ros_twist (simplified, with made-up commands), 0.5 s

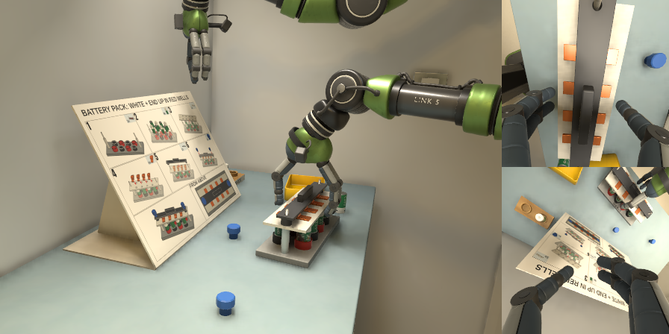R 742 -292 311, -7 20 -98, -33 92 21, 34, tips 0 -26 145, 12 25 146, -12 25 147. L 506 -99 76, 0 0 -100, 90 -43 0, 89, tips 0 54 146, 12 -51 147, -12 -53 147. Base. Camera 642 675 348, -3 -97 -25, -100 2 4

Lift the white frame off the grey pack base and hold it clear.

right_twist: {linear: {x: 0.000, y: 0.000, z: 0.000}, angular: {x: 0.00, y: 0.00, z: 0.00}}
right_gripper: {position: 0.033}
right_thumb: {thumb_x: 0.000, thumb_y: 0.000, thumb_z: 0.000}
right_index: {index_x: 0.000, index_y: 0.000, index_z: 0.000}
right_middle: {middle_x: 0.000, middle_y: 0.000, middle_z: 0.000}
left_twist: {linear: {x: 0.000, y: -0.001, z: -0.002}, angular: {x: 0.00, y: 0.00, z: 0.00}}
left_gripper: {position: 0.076}
left_thumb: {thumb_x: 0.000, thumb_y: -0.007, thumb_z: 0.000}
left_index: {index_x: 0.000, index_y: 0.007, index_z: 0.000}
left_middle: {middle_x: 0.000, middle_y: 0.014, middle_z: 0.000}
cmd_vel: {linear: {x: 0.000, y: 0.000}, angular: {z: 0.000}}
